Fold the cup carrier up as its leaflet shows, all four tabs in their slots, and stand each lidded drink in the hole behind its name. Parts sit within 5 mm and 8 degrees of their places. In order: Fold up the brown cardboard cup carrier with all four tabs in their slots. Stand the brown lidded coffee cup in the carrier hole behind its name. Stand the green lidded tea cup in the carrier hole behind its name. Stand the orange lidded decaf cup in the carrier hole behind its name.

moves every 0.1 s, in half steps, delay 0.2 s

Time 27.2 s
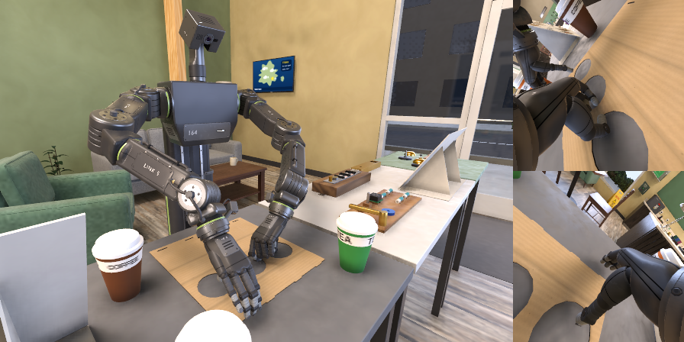C515 R493585358501600500568500427081t513485601i517594602m503594603r489595599l477592583e415514409 L508593397506600493574500567010t514477590i515446591m505463557r492466551l482467547e528525484

R500512504502500502500 L502482504
R500512504 L500476504t501496498i501505498r500499499
R500514504 L500472504t501495498i501506498
R500514504 L500474506t501494498m500500499r500499498
L500480504t500493497i501507497m500499498l500500499
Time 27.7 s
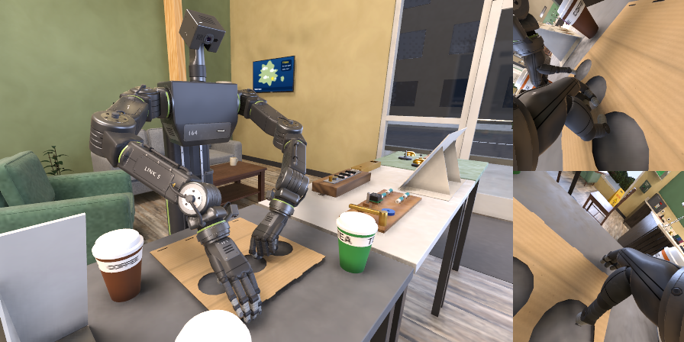C515 R493587358500600501568501427081t513485601i517594602m503594603r489595599l477592583e416515409 L508590397506600493574500567009t514477591i515446591m505463556r492465550l482466545e529524484

Li501508497r499500498l500499498
L500494504
Rt500503501i500498501m500498501r500497502l500495504 Lm500500498r500500499
R500498504t500508504i500493504m500492503r500491503l500491506
Rt500511504i500489504m500488503r500487502l500489506
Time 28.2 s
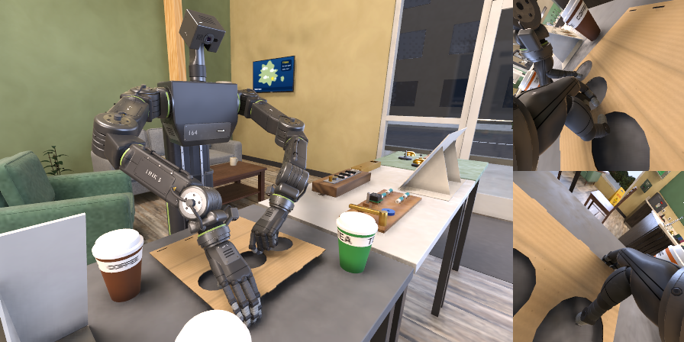C515 R493589358500600501568501427081t513485601i517594602m503594603r490595600l477592583e416516410 L508588397506600493574500567010t514477591i515447592m505462554r491465548l481465543e531522485

Rt500510503i500489503m500489502r500488501
Rt500508501i500491501m500489500r500489500l500496502
Ri500490500m500489500r500488500l500507496
Rt500505500i500489500m500489500r500488500
Rt500499500i500503500m500488500r500500501
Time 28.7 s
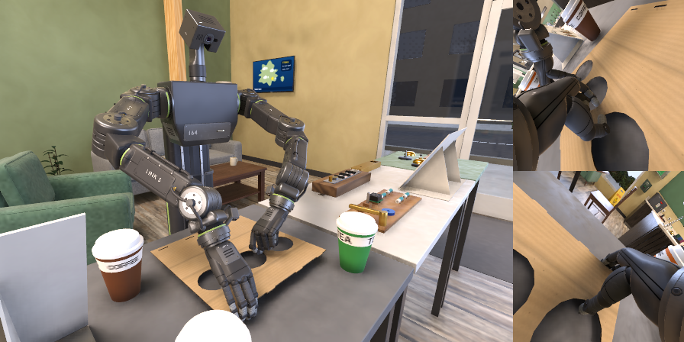C515 R493589358500600501568501427069t513497605i517580606m503579605r490578602l476581589e417516410 L508588397506600493574500567010t514477591i515447592m505462553r492464548l481465543e531522485

Rt500502500i500504500r500499500l500504498
Rt500516501i500493500m500500499
Rt501531499i500482499m500499499l501500500
Rt502540495i500478498m500495498r500495500l500497502
Rt502537495i500482499m500493498r500493500
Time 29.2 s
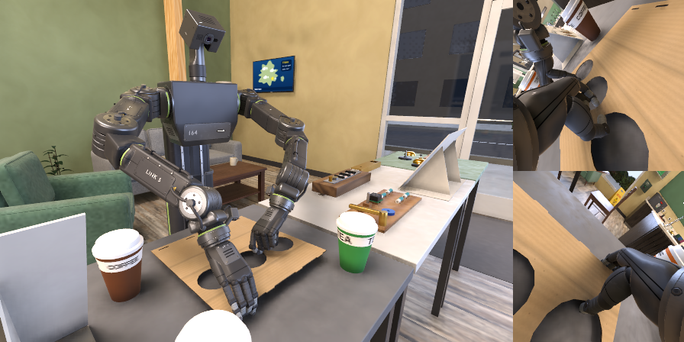C515 R493589358500600501568501427060t513500604i517576606m503568605r489574602l476590584e417516410 L508588397506600493574500567010t514477591i515447592m505462553r492464548l481465543e531522485

Rt502538493i500480498m500491498
Rm500492499r501492500l500499501
Rl500498501
hold
Ri499482499m500494500l500501500
